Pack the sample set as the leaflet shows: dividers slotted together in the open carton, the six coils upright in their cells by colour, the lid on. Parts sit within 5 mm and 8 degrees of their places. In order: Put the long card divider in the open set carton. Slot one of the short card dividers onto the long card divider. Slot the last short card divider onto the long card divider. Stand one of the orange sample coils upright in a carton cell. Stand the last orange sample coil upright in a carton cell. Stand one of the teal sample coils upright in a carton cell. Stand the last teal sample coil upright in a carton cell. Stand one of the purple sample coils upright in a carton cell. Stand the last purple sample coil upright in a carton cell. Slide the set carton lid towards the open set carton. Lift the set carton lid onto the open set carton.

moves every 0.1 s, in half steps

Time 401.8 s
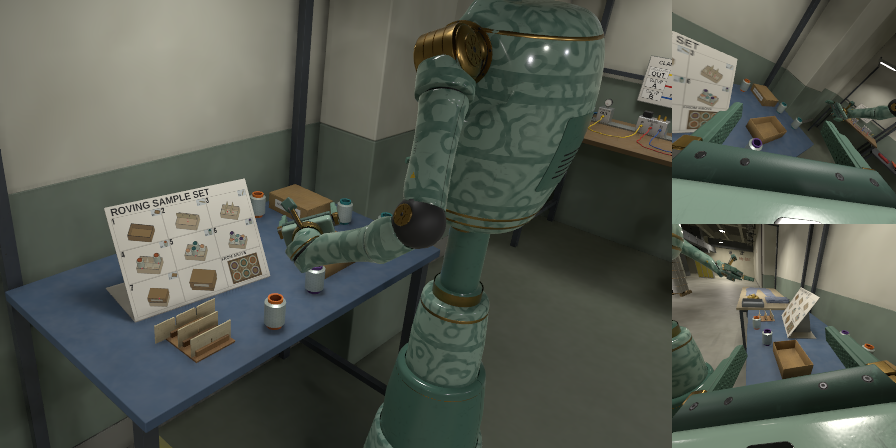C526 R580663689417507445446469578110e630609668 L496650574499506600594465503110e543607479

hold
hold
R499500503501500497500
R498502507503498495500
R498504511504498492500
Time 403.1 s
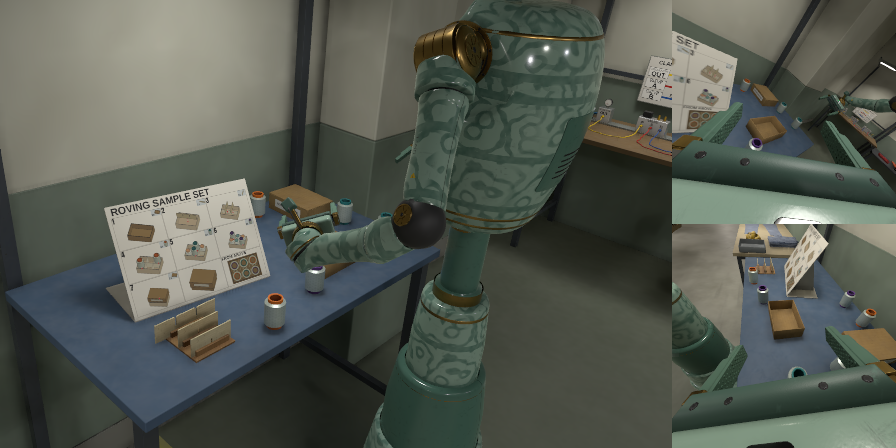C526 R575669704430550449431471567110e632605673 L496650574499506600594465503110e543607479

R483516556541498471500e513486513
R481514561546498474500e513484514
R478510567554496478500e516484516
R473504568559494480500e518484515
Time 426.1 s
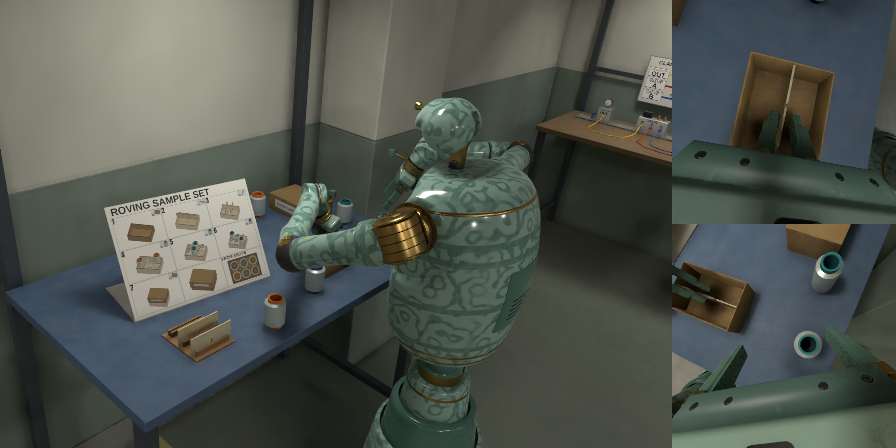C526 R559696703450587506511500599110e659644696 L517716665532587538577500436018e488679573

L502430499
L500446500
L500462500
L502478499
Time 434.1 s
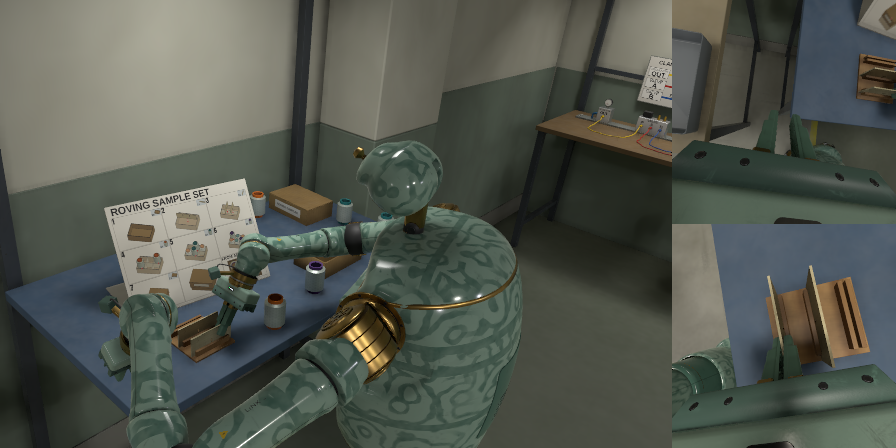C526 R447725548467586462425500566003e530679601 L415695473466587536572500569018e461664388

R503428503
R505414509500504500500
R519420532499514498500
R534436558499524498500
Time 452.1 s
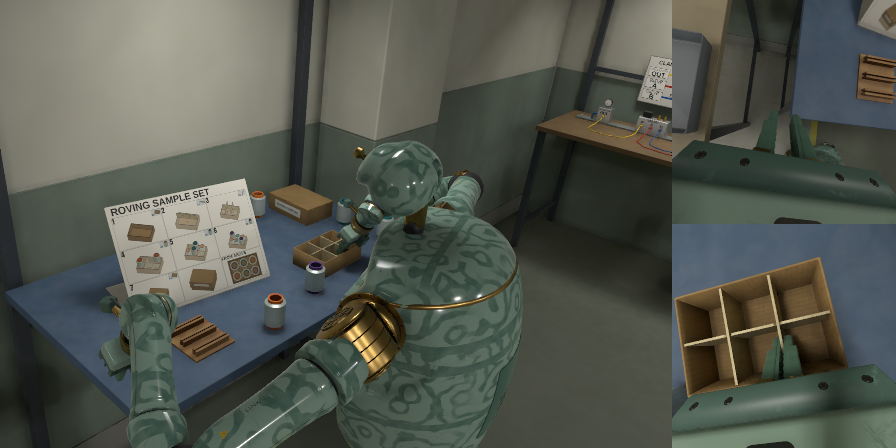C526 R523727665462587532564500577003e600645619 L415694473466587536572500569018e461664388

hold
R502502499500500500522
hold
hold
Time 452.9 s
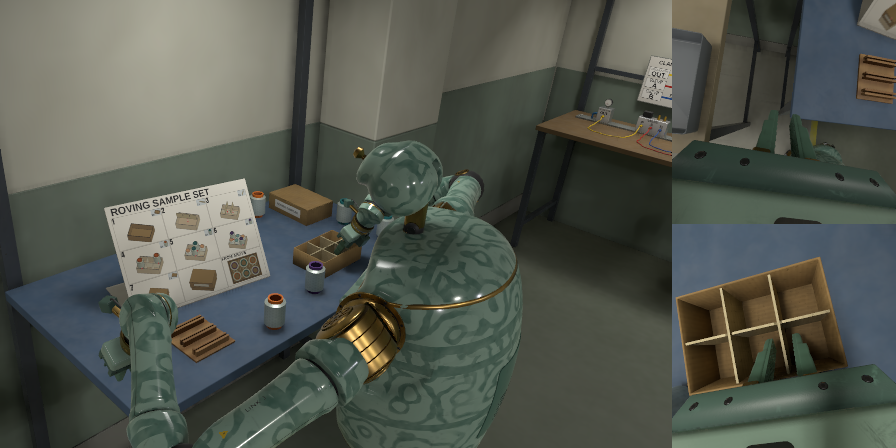C526 R523726665462587532564500577025e601644618 L415694474466587536572500569018e461664388

R500428500
R496412495500498500500
R478416478500488500500
R455430460500476500540
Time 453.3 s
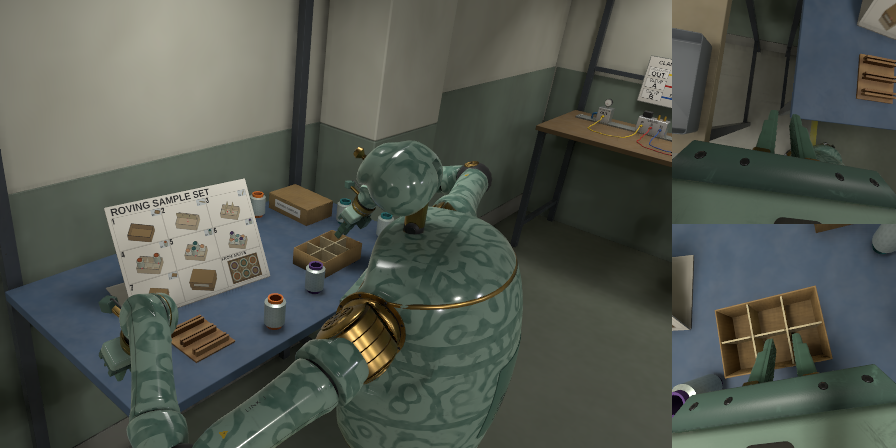C526 R521709663461587531562499579025e604637617 L415694473466587536572500569018e461664388

R440458447499468498540
R436480435499464498540
R439492428498462501518
R445494424498462501500
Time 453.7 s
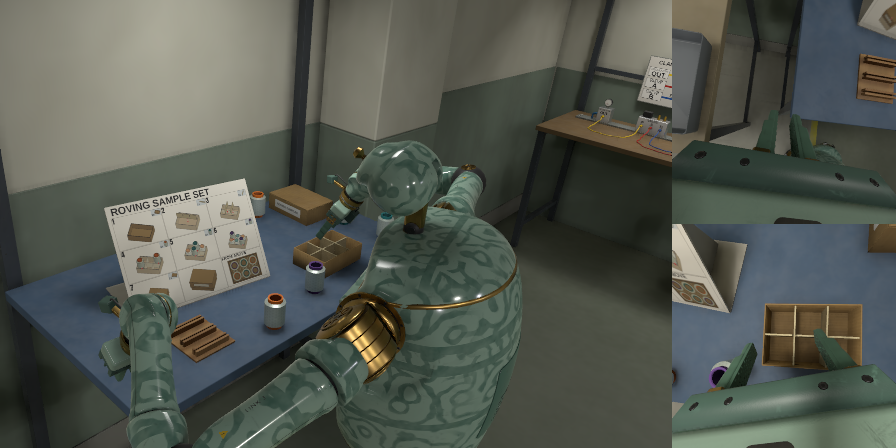C526 R508703650455587520540499592080e601641619 L415695474466587536572500569018e461664388

R450496420500464500500
R455498416500464500500
R458498415499462498500
R460500412499462498500
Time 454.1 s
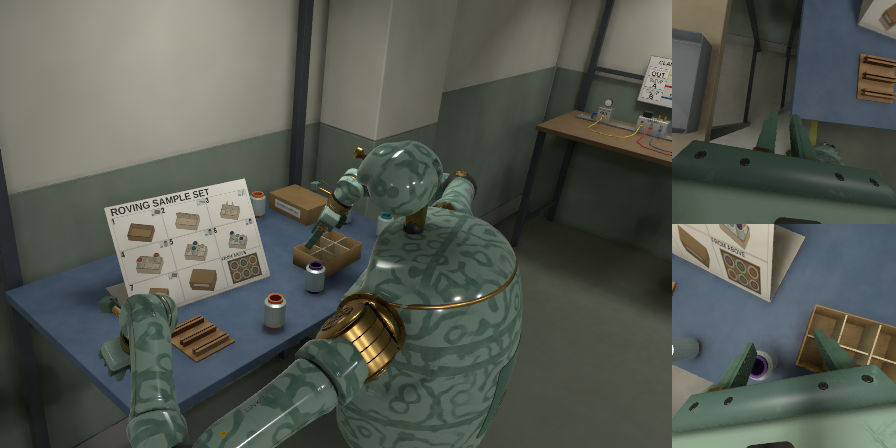C526 R498702632452588507513499599080e596647620 L415694473466587536572500569018e461664388

R462500407500462500500e467526507
R466500406498462501500e468522507
R470502405497462499500e464526506
R473504401499462498500
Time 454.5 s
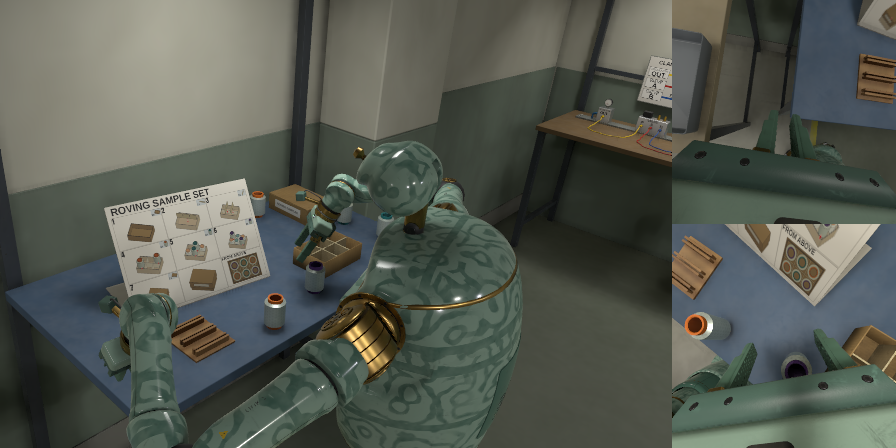C526 R490703613453588493485500599080e588653622 L415694473466587536572500569018e461664389

R476506398500464500500
R482506396500464500500
R485508395499462498500
R489508398499464498500
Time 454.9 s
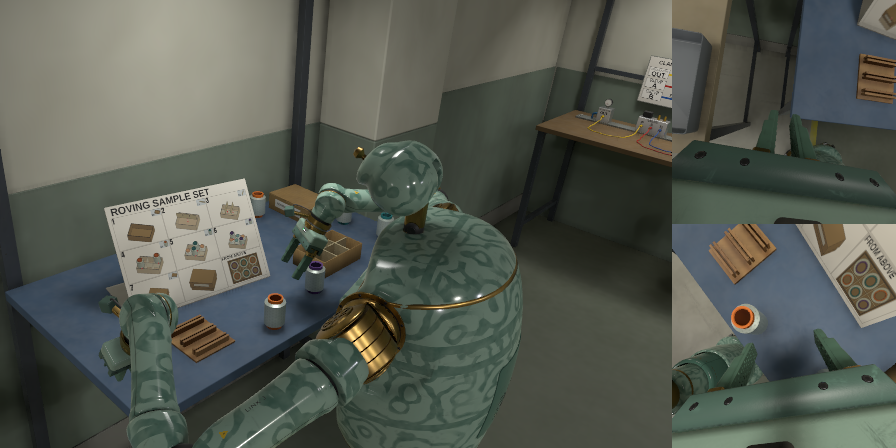C526 R486704590457588481458499591080e578660622 L415694473466587536572500569018e461664388

R493506418498474501500
R496504440498482501500
R500502468500490500500
R499500490500496500500
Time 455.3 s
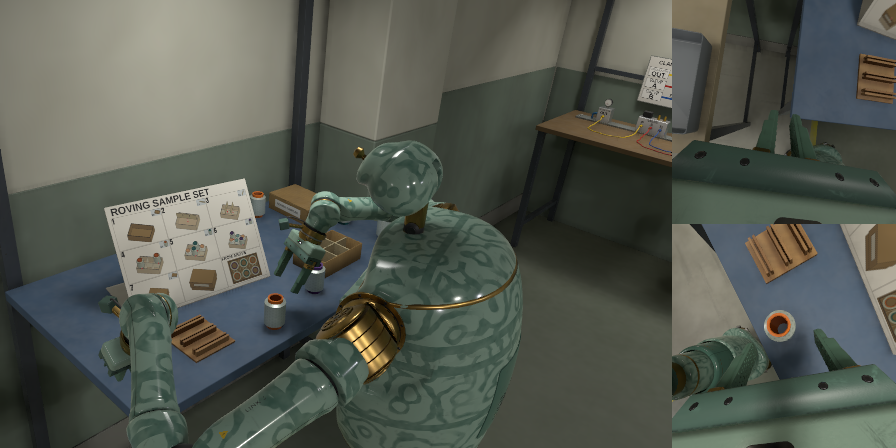C526 R484705577460588475446500584080e572664621 L415694473466587536572500569018e461664389

hold
hold
R495516491
R488534483
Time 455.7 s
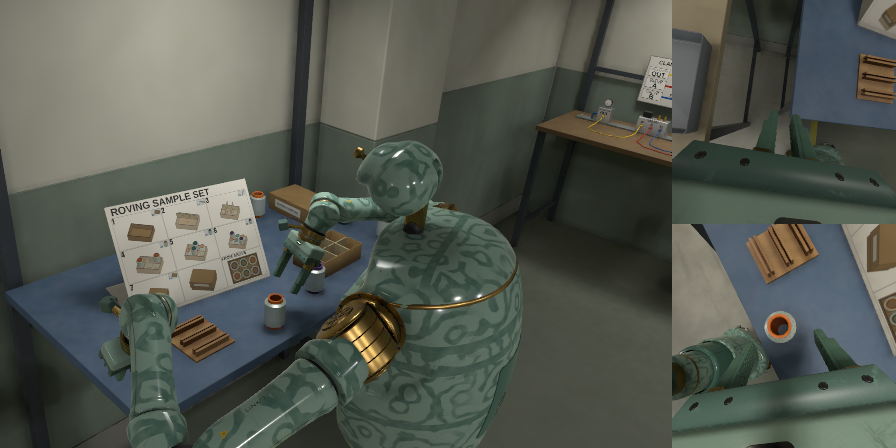C526 R484707576460588474445500584080e571665621 L415694473466587536572500569018e461664388

R482546479
R478552480
R480548484
R483538489
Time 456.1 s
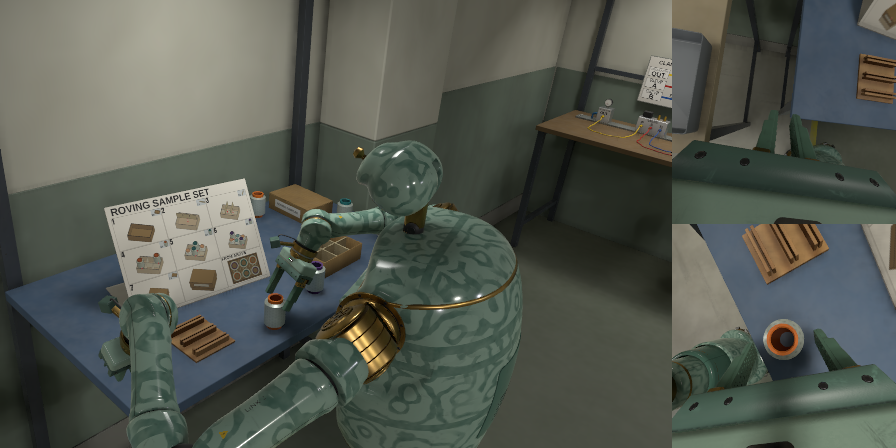C526 R479717572460588474445500584080e566671619 L415695473466587536572500569018e461664388

R491522492
hold
hold
R503498501500498500466
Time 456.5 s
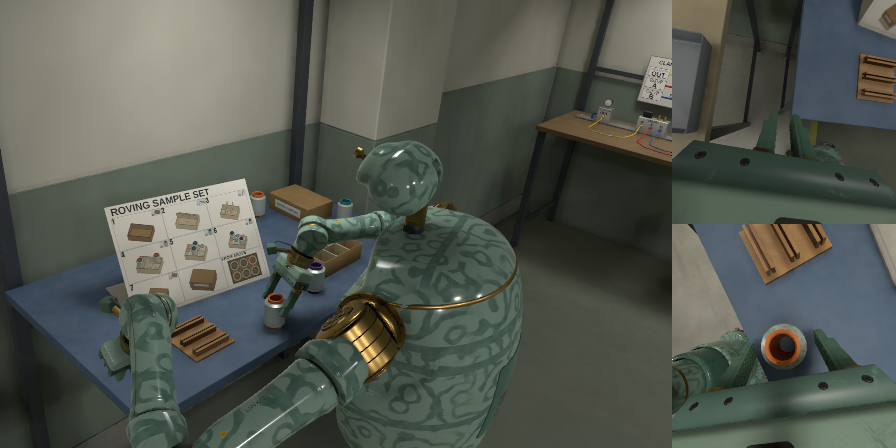C526 R478720571460588474445500584080e565673618 L415694473466587536572500569018e461664388

hold
hold
hold
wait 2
R500476500
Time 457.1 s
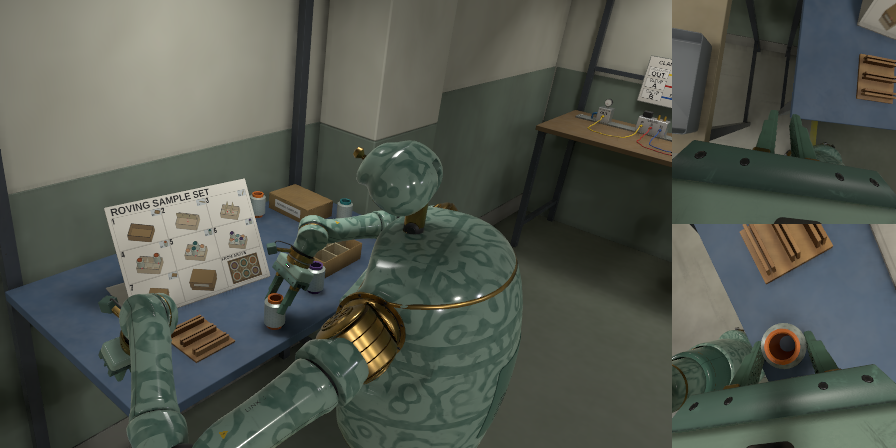C526 R478720572461588474445500583055e565673618 L415694473466587536572500569018e461664388

R500450500
R503424503500502500500
R504408507500506500500
R510404524500512500500
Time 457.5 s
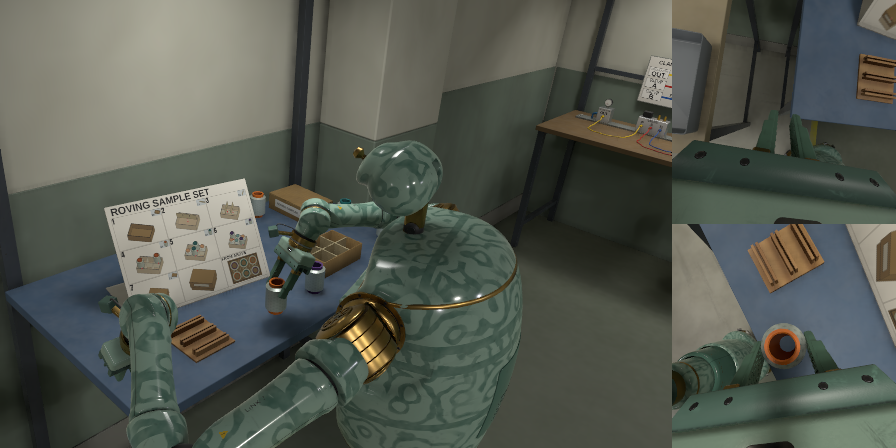C526 R478706573460588475446500584055e564667620 L415694473466587536572500569018e461664388

R518414540498520501500
R524440557498528501500
R528468571500534500500
R530486576500538500500
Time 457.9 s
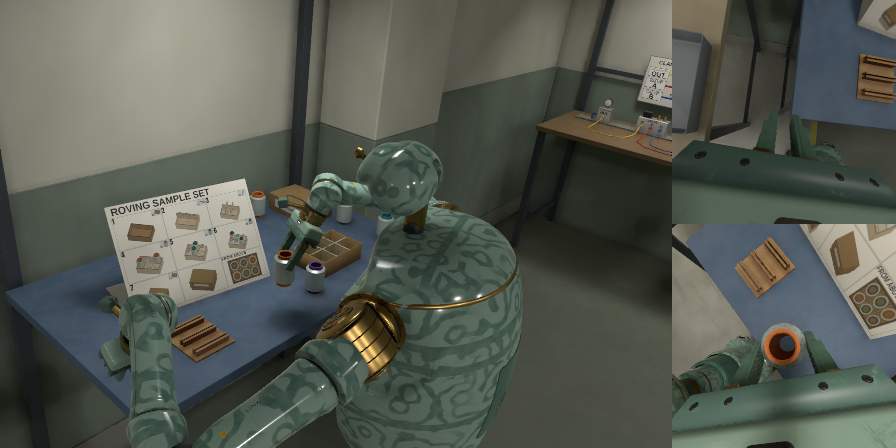C526 R482693582456588481460500592055e572659623 L415694473466587536572500569018e461664388

R530492576500538500500
R530496576500538500500
R530496576500538500500
R532498576502538499500
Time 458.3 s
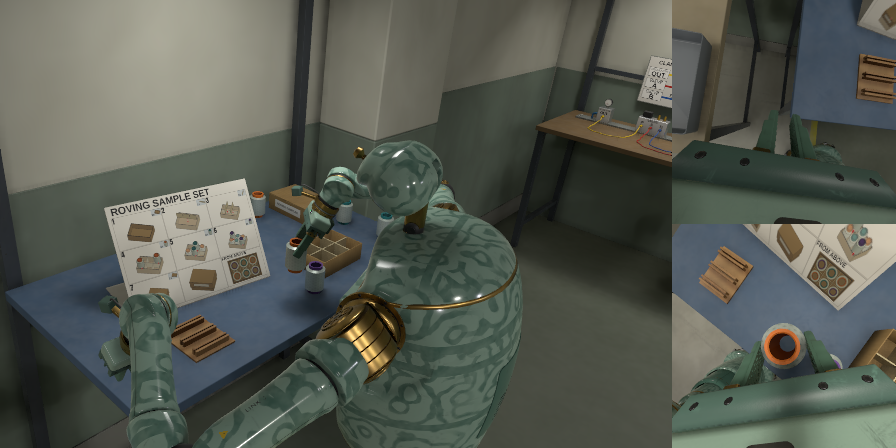C526 R490692601453588495491501600055e585653622 L415694473466587536572499569018e461664388

R532498576502538499500
R532500576500538500500
R535500577500538500500
R535500577500536500500
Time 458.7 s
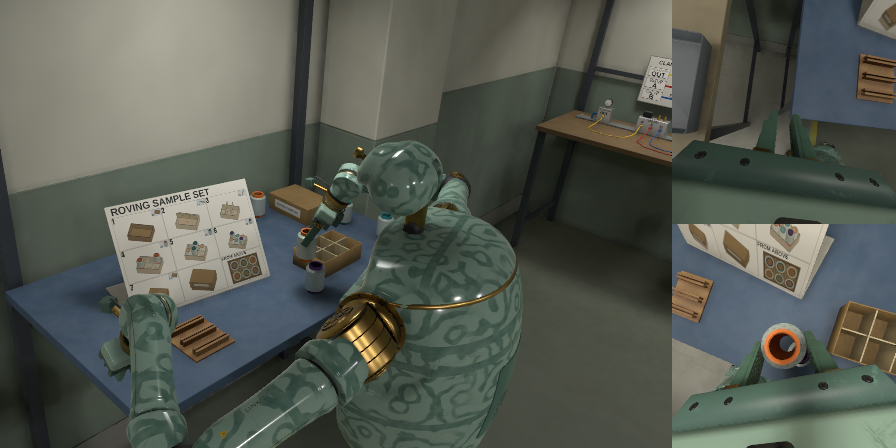C526 R497692617454588509519501598055e594647621 L415694474466587536572500569018e461664388

R534502575500536500500
R533504573502538499500
R533504573502538499500
R533504573500536500500
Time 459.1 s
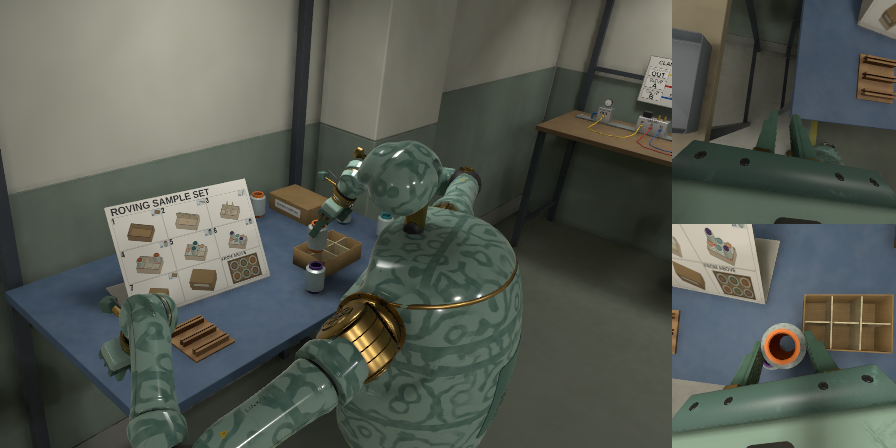C526 R504693633458588521546500589055e599642619 L415694473466587536572500569018e461664388

R532504569500534500500
R528504556500528500500
R519504538500520500500
R509502520502512499500
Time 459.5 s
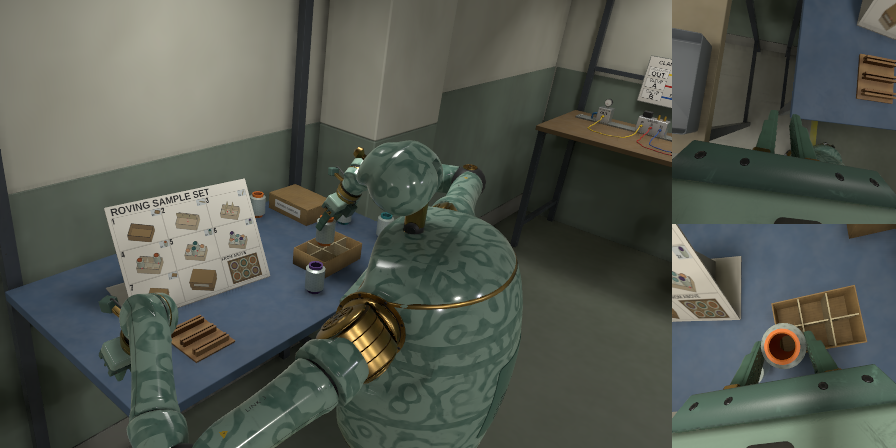C526 R509695645463588529563501578055e601640618 L415694474466587536572500569018e461664388

R504498505502504499500
hold
hold
R498520501500498500500
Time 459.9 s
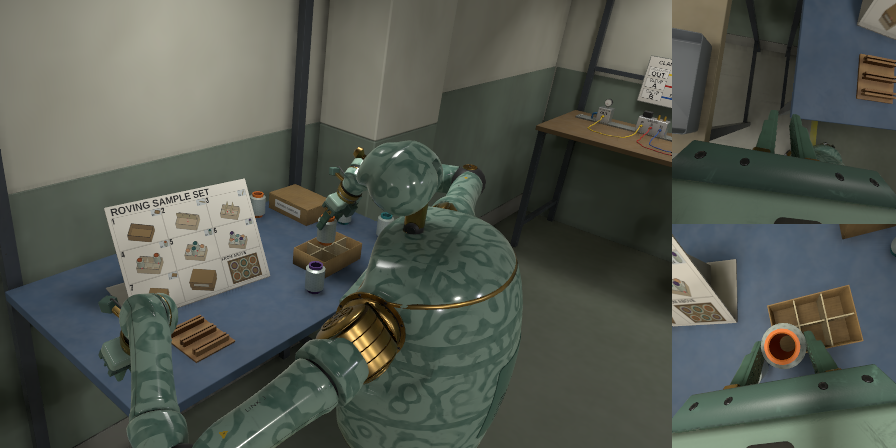C526 R510694646464588530564500577055e601640618 L415694473466587536572500569018e461664388

R496544501
R496560501500498500500
R498566501
R502568499
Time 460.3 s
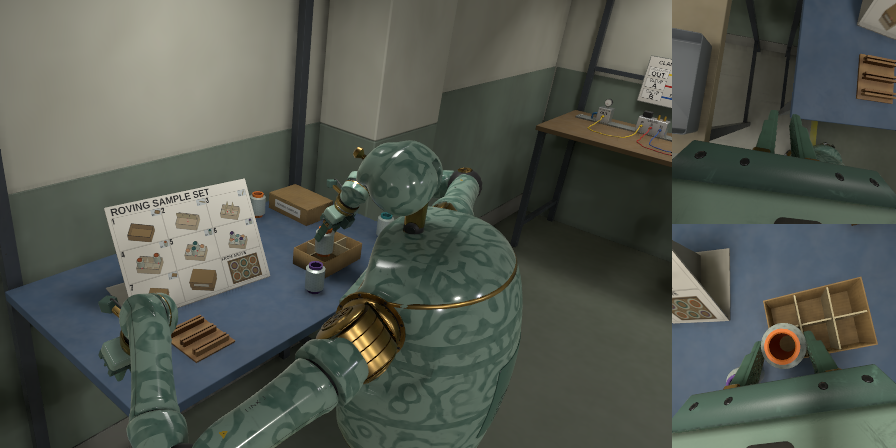C526 R509707647464588529563500577055e599644619 L415694474466587536572500569018e461664388

R502566499
R501554497
R499540498501500502510
R499520498501500502507
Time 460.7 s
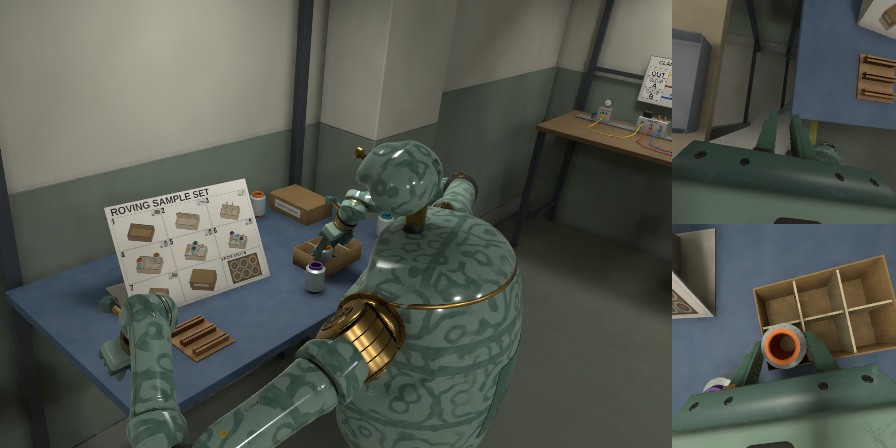C526 R509719646463588530563501577065e597648620 L415694474466587536572500569018e461664388

R502506499
hold
hold
hold
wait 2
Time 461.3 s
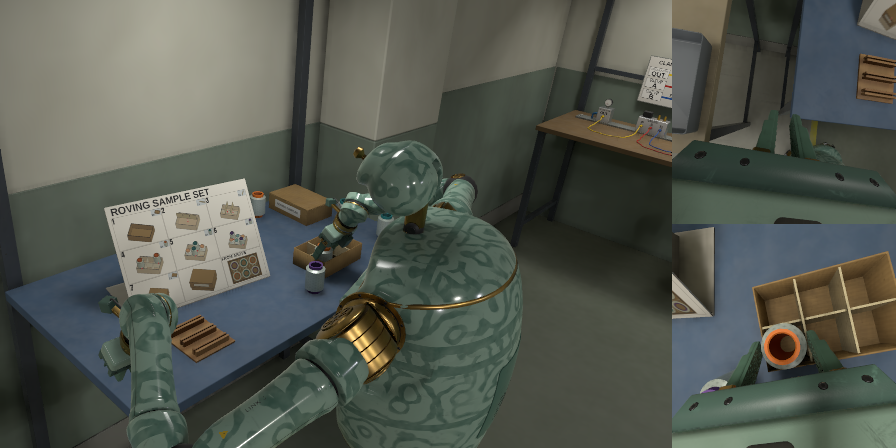C526 R509719646463588530563501577062e597648620 L415694473466587536572500569018e461664388

R502484499
R502466499
R500446500
R500436500
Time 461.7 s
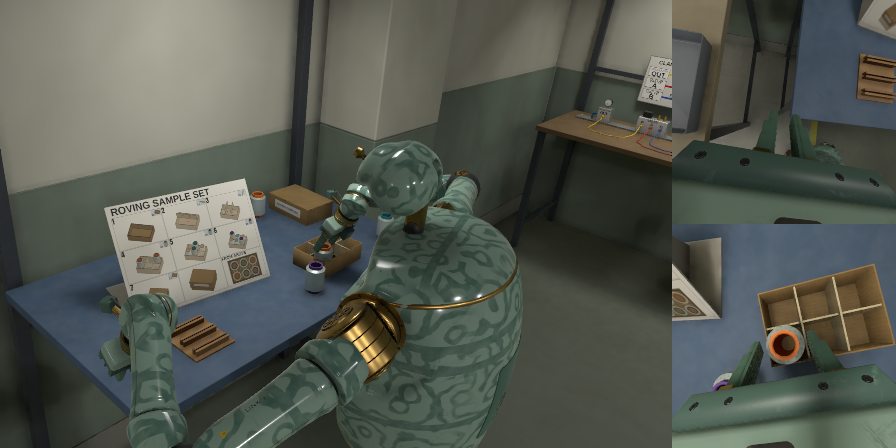C526 R509711646463588530563500577062e599645619 L415694474466587536572500569018e461664388

R500442500
R500460500
R500478500
hold
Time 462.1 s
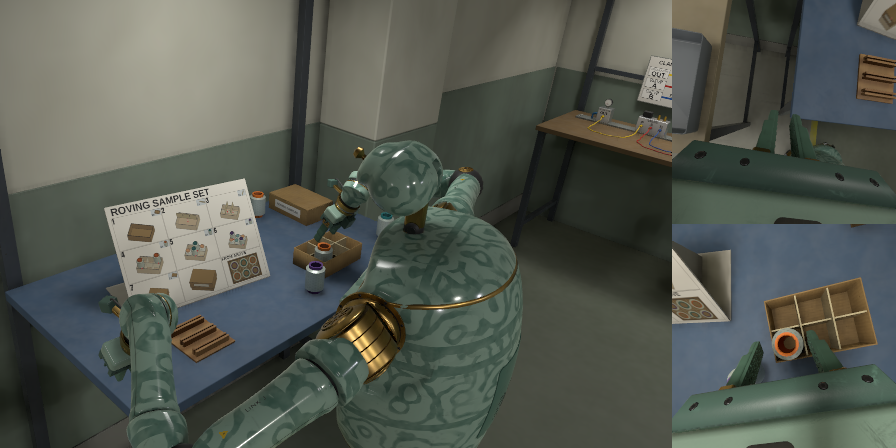C526 R509704646463588530563500577062e600643619 L415694473466587536572500569018e461664388

hold
hold
B501500500
B503497500
B507494500
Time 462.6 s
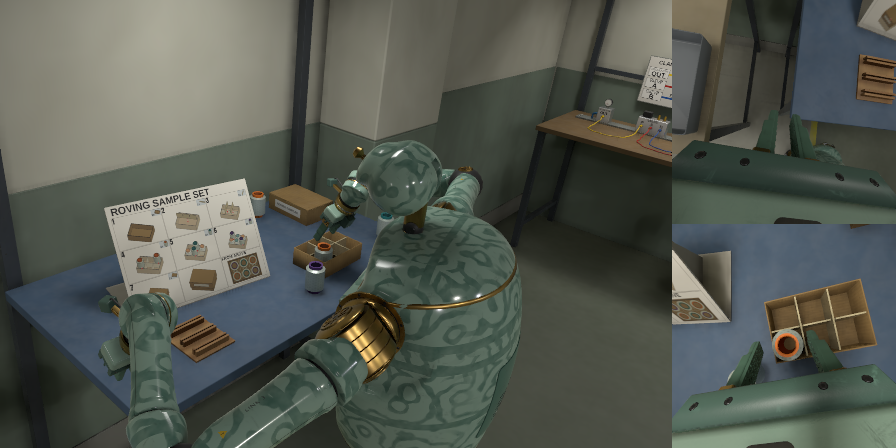C526 R508704647463588530563500577062e600643620 L415694474466587536572499569018e461664389

B511490500
B514487499
B518484499
B521482500
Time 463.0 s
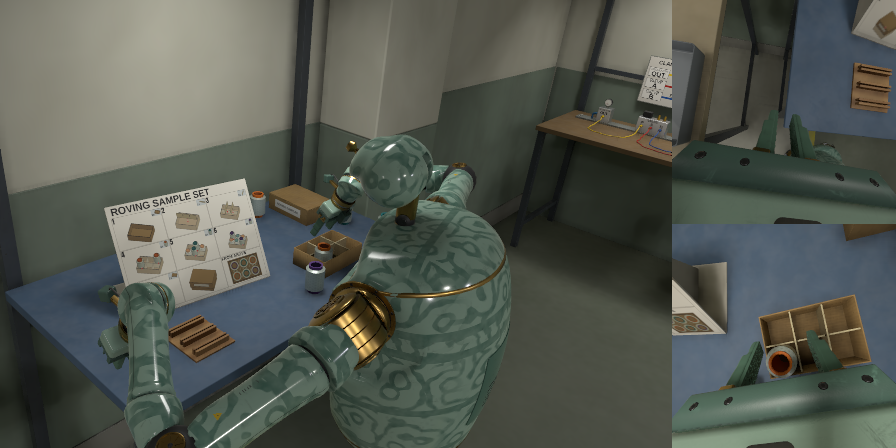C526 R505704656463588530563500577062e597643627 L411694483466587536572500569018e457664397

B523479500
B526477499
B528475499
L500500500 B529474499
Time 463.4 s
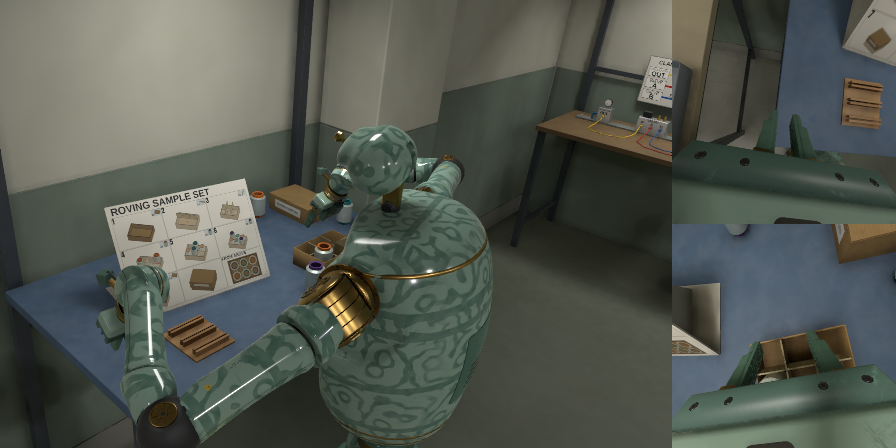C526 R500704670463588530564500577062e592643640 L406694497466587536572500569018e452664410

B530473499
B530472499
B531472499
B531473499
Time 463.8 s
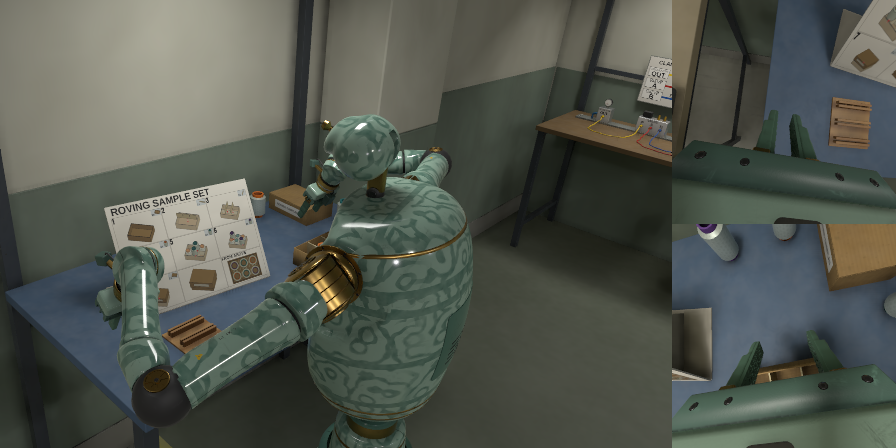C526 R494704687463588530564501577062e586643656 L399694514466587536572500569018e445664427

B529474499
B528475500
B526477500
B523479499
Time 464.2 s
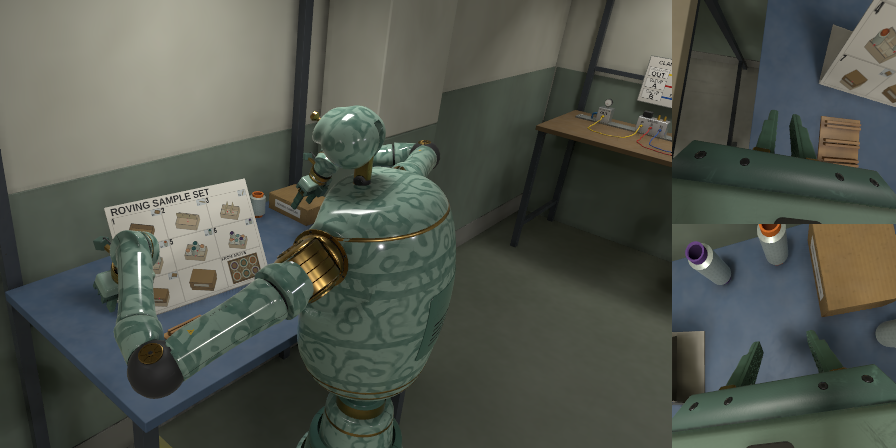C526 R488704701463588530564501577062e580643671 L393695529466587536573500569018e439664442

B521481499
B518483499
B515486500
B511490500
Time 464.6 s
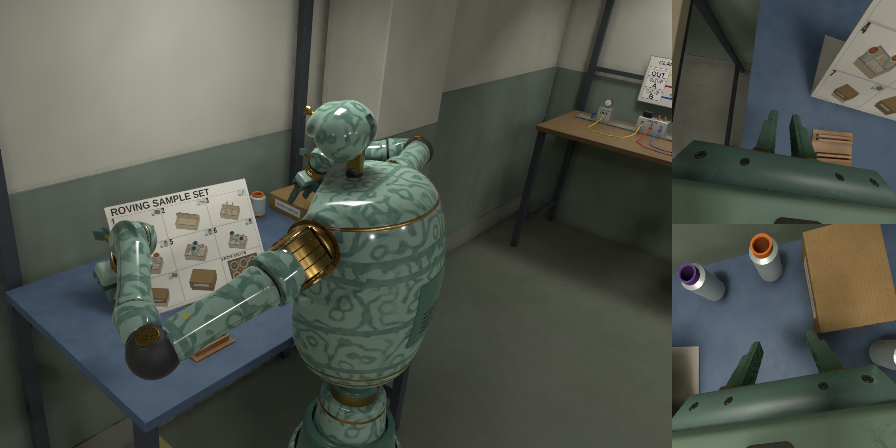C526 R485704711463588530564501577062e576643681 L390695538466587536573500569018e435664452

B507494500
B504497500
hold
hold
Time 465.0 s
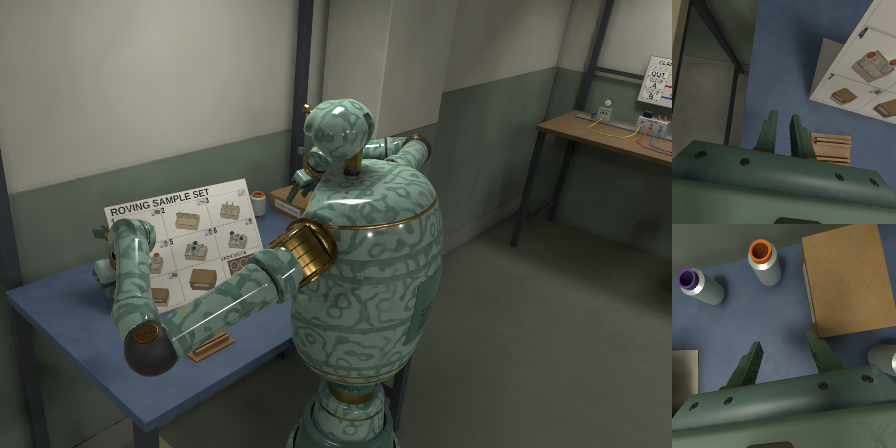C526 R484704712463588530564500577062e575643684 L389695540466587537573500569018e434664454

hold
R483498512501500502518
R460496526503498503500
R434498543504496505500
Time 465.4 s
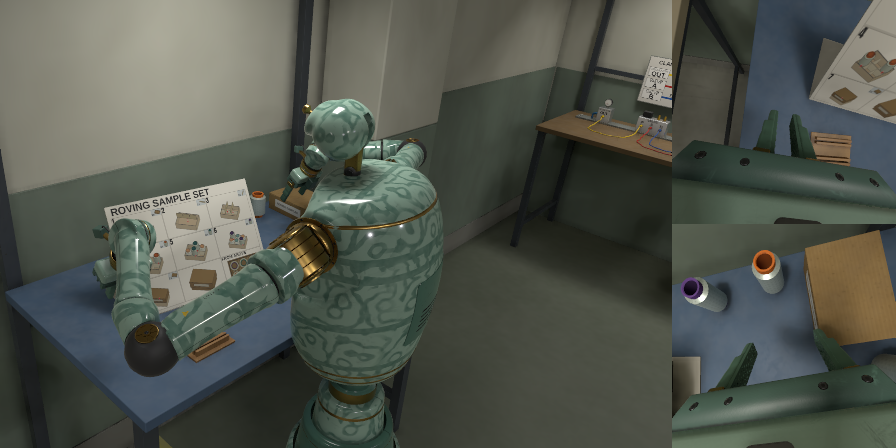C526 R479704716462587531563500577080e572646685 L389695540466587537573500569018e434664454

R417500556506496504500
R412504559506496504500
R416504556506498506500
R431506547504498507500
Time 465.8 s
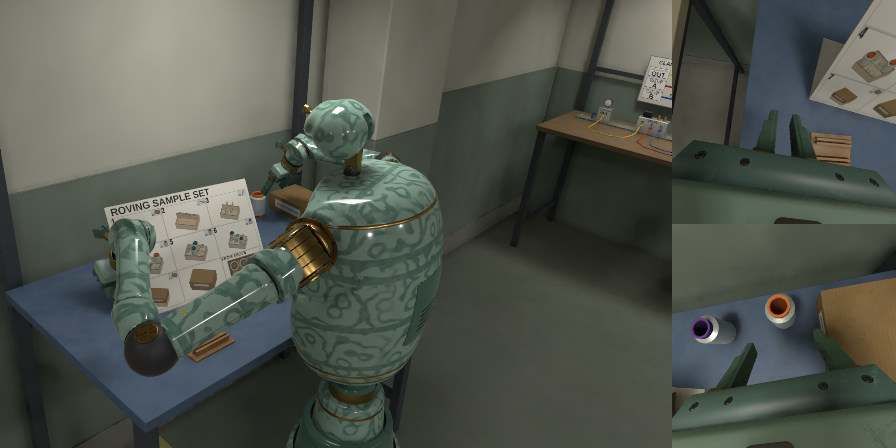C526 R461705728458585532561501579080e555659687 L389695540466587536573500569018e434664454

R452504533504498505500
R476502517
hold
R501498502
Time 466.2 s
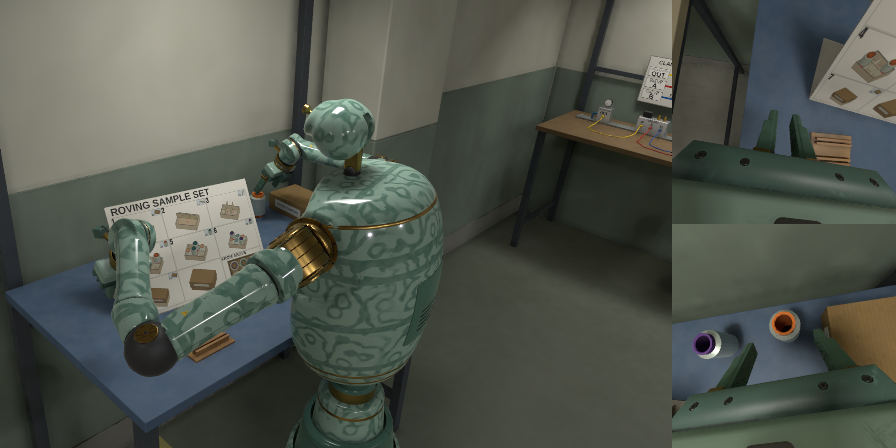C526 R456706731456584533561500579080e548662687 L389695540466587537573500569018e434664454

hold
R499502503
R492516507
R484532514502500499500
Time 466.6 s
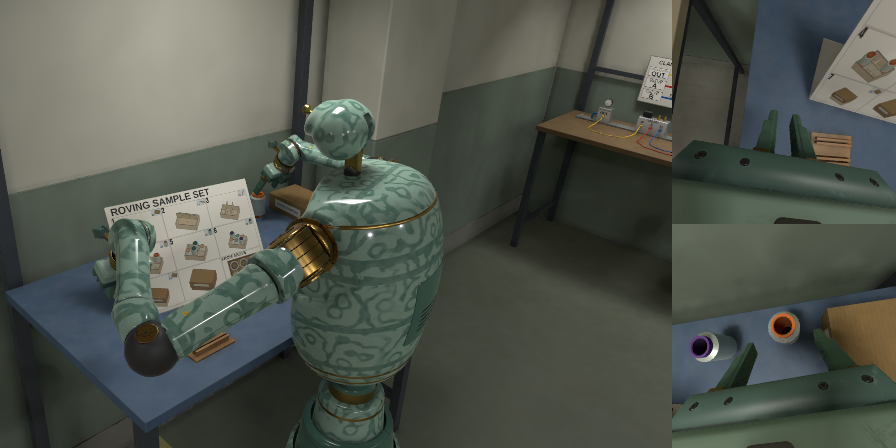C526 R455708733456584533561500579080e547663687 L389695540466587537573500569018e434664454

R475546521
R472552522
R475546519501500502500
R482536515
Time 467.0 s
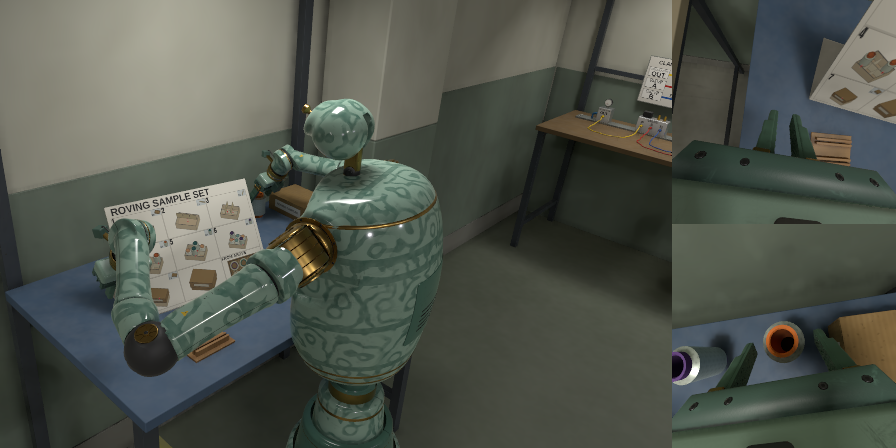C526 R450718737456584533561500580080e538668685 L389695540466587536573500569018e434664454

R490520508
hold
hold
R502498499500500500466
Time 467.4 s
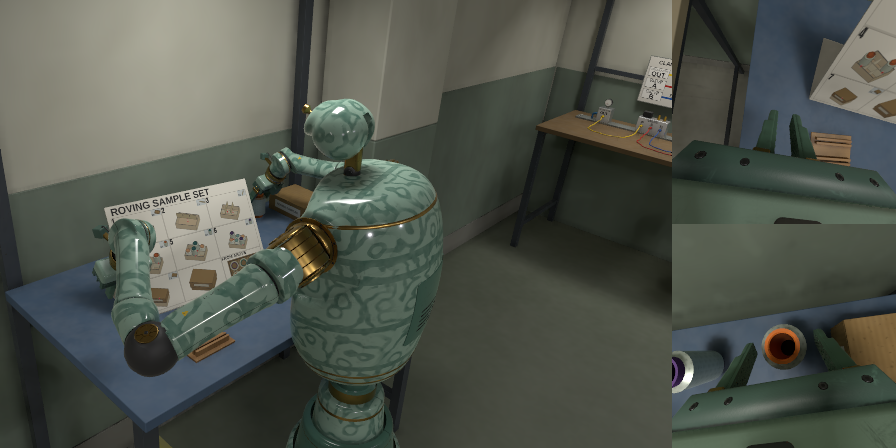C526 R449720738456583534561500580080e536669684 L389695540466587537573500569018e434664454

hold
hold
hold
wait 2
R500480500
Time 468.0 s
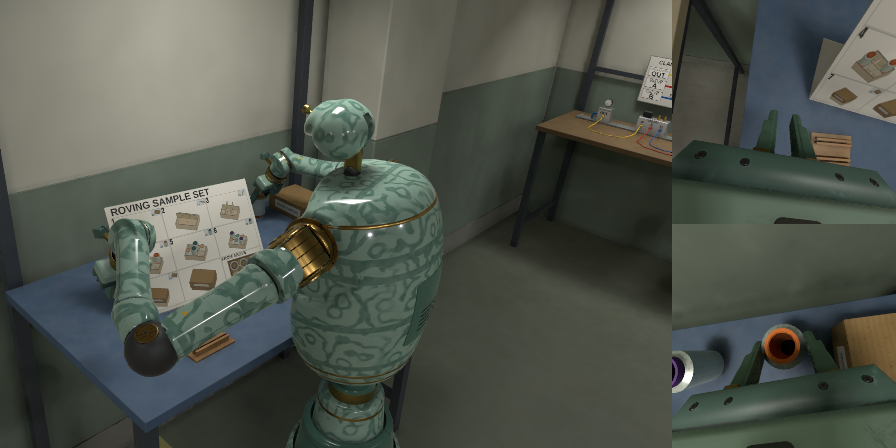C526 R449720738456583533561500580055e536669684 L389695540466587537573500569018e434664454

R502460499
R502438499
R502424499
R502416499
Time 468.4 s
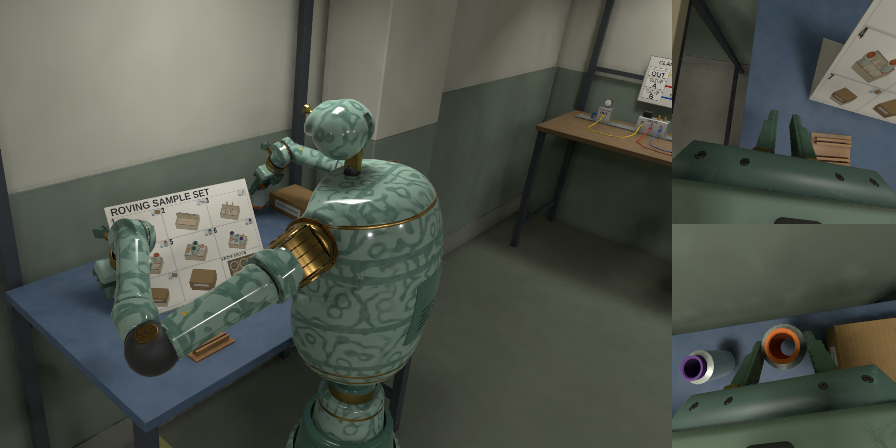C526 R449709738456583534561500579055e537664686 L389695540466587537573500569018e434664454

R499420498
R499436498
R502454499
R502476499
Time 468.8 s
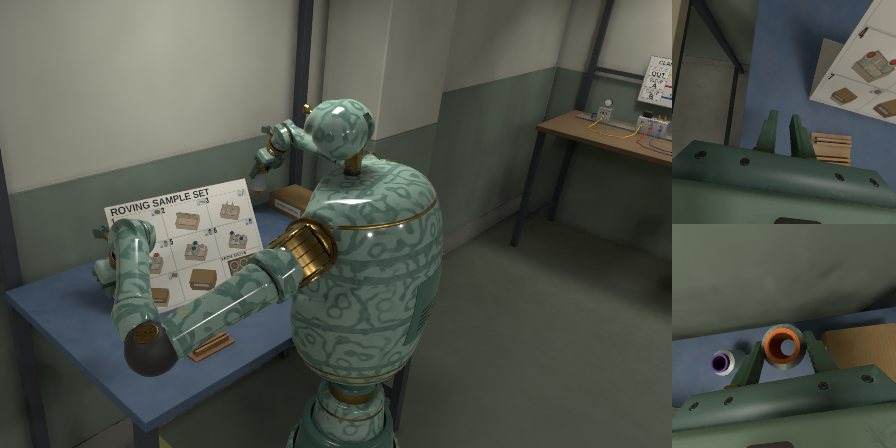C526 R449695738456583534561500580055e537659687 L389695540466587537573500569018e434664454

R500490500
hold
hold
hold
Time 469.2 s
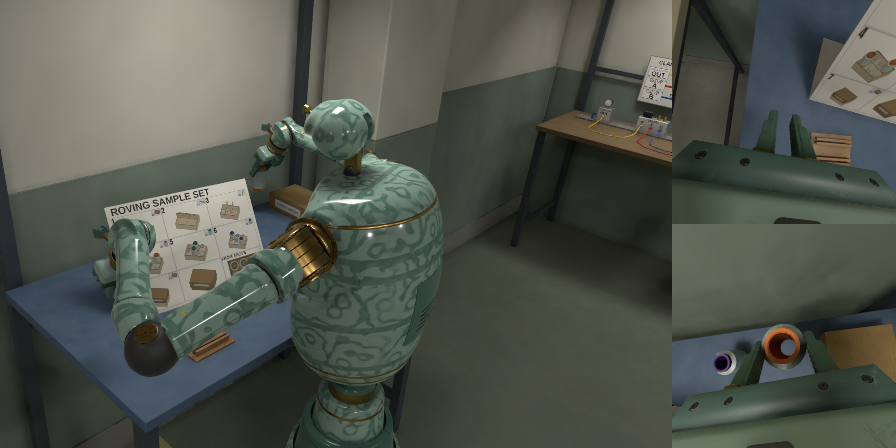C526 R449694738456583533561500580055e537658687 L389695540466587537573500569018e434664454

B494500500
B482500500
B470500500
B459500500
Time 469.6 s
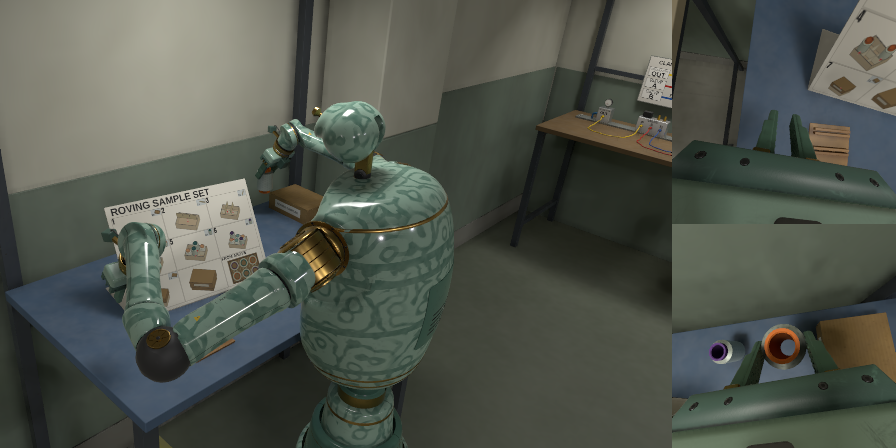C526 R457694734456583533561500580055e543658684 L397695536466587536573499569018e440664451

B449499501
B443499501
B437500501
B435500500
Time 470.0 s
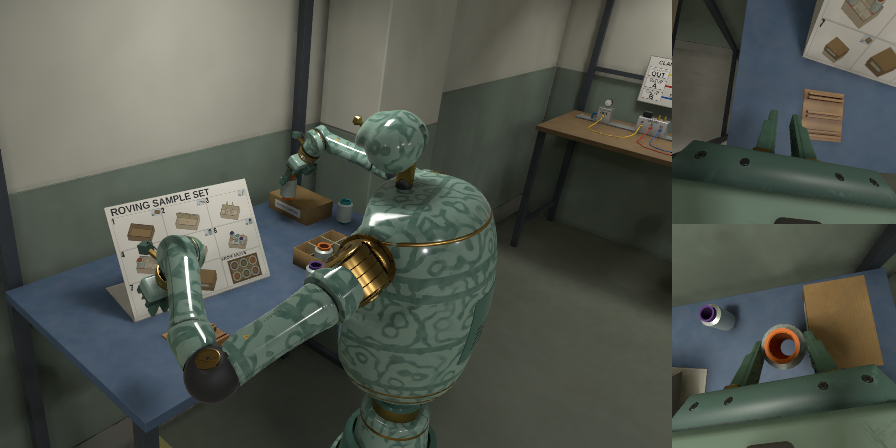C526 R479694722456583533560500580055e564658673 L420695524466587536572500569018e462664440

B436500500
B439500500
B445499501
B453499501
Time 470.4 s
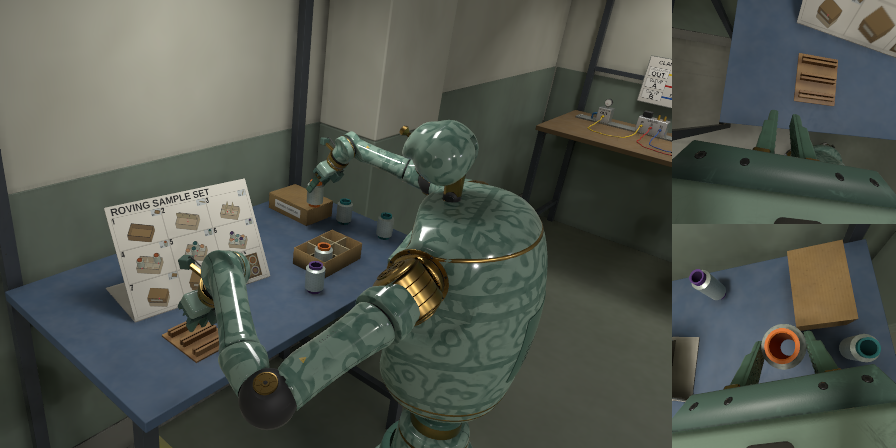C526 R501694711456583533560500580055e587658662 L442694513466587536572500569018e485664429

B463500500
B475500500
B488500500
hold
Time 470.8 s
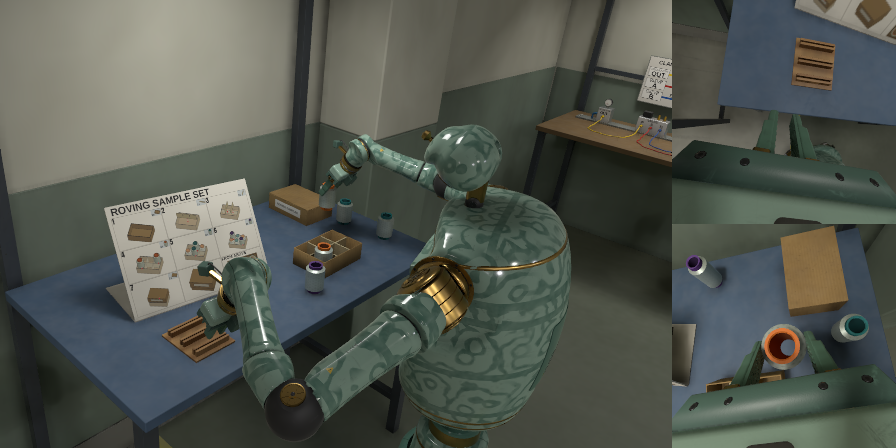C526 R510694707456583533560500580055e598658657 L450694509466587537572500569018e495664424

hold
hold
hold
hold
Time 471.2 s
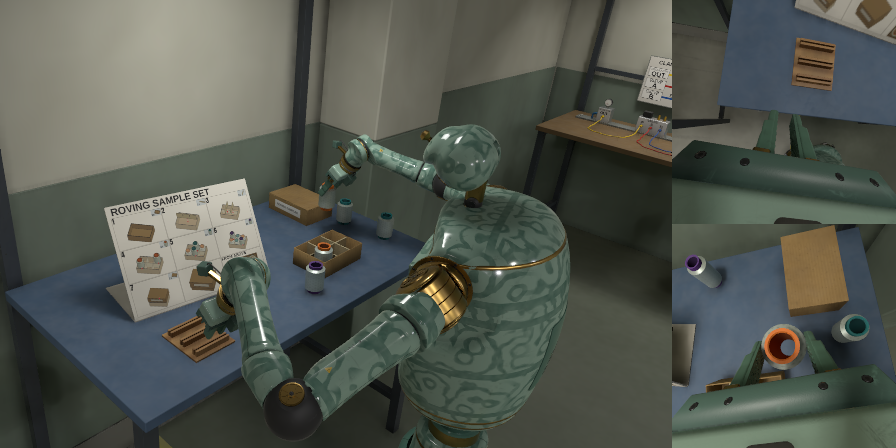C526 R509694707456583533560500580055e598658657 L450694509466587536572500569018e495664424

hold
R504496482
R512494462500502500500
R519494439
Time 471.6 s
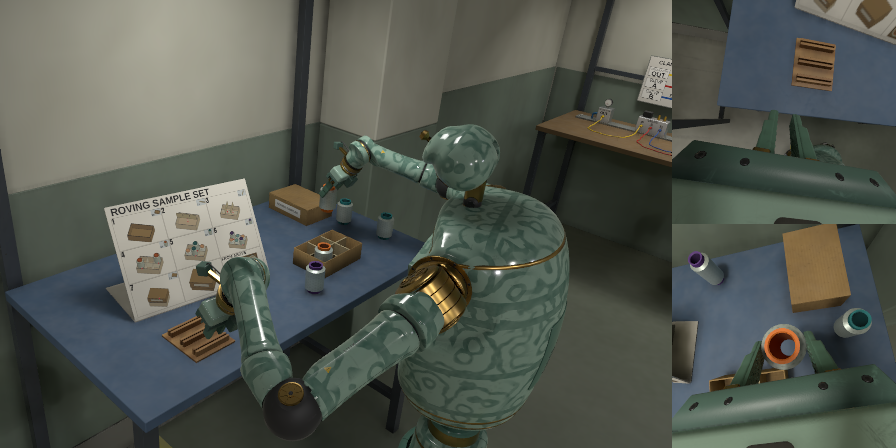C526 R511693702456583534561500579055e600658657 L450695509466587536572500569018e495664424

R522496423500502500500
R524498416499504498500
R525502418497504499500
R520504434
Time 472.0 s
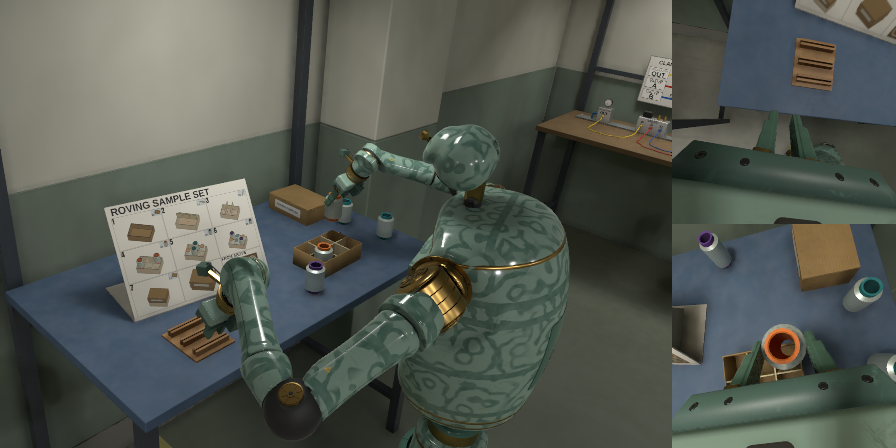C526 R515693685457583535563500578055e609658658 L450695509466587536572500569018e495664424

R514504453
R506502475
hold
R502498499500502500500
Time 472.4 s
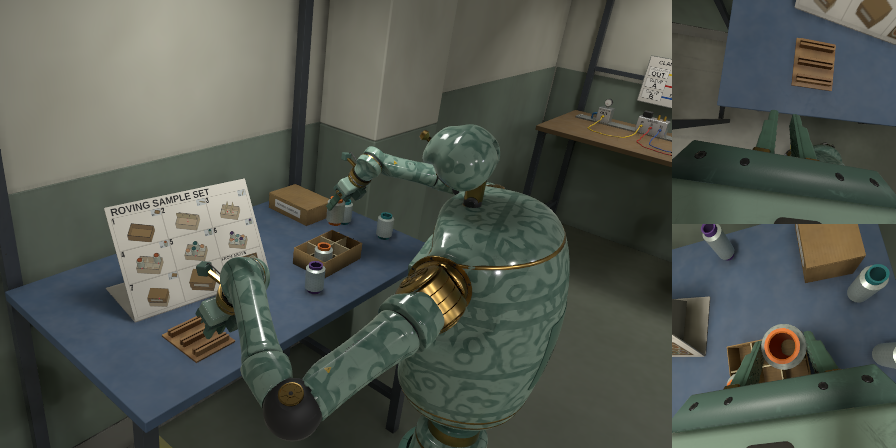C526 R516694681457584534563500578055e612657658 L450695509466587536572500569018e495664424

hold
hold
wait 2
R500520500
R500544500
